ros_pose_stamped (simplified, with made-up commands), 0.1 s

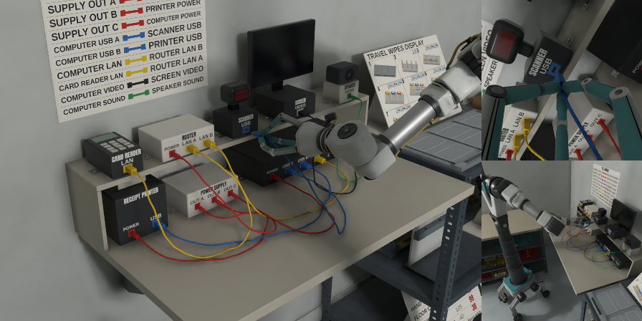R 595 -463 1040, 87 -42 -25, -21 14 -97, 3, tips 0 -9 199, 7 4 200, -6 4 200. Base. Camera 125 842 1621, 35 -84 -42, -93 -38 -1
pose: {position: {x: 0.5950, y: -0.4630, z: 1.0399}, orientation: {x: -0.408, y: 0.678, z: -0.511, w: 0.334}}
gripper: {position: 0.0030}
thumb: {thumb_x: 0.0000, thumb_y: -0.0085, thumb_z: 0.1987}
index: {index_x: 0.0068, index_y: 0.0036, index_z: 0.2000}
middle: {middle_x: -0.0063, middle_y: 0.0040, middle_z: 0.2005}
base: {forward: 0.0000, left: 0.0000, turn_left: 0.000}

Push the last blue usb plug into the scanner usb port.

pose: {position: {x: 0.6036, y: -0.4683, z: 1.0395}, orientation: {x: -0.406, y: 0.676, z: -0.510, w: 0.343}}
gripper: {position: 0.0000}
thumb: {thumb_x: 0.0000, thumb_y: -0.0077, thumb_z: 0.1989}
index: {index_x: -0.0018, index_y: 0.0011, index_z: 0.1971}
middle: {middle_x: 0.0013, middle_y: 0.0025, middle_z: 0.1981}
base: {forward: 0.0001, left: -0.0002, turn_left: 0.000}
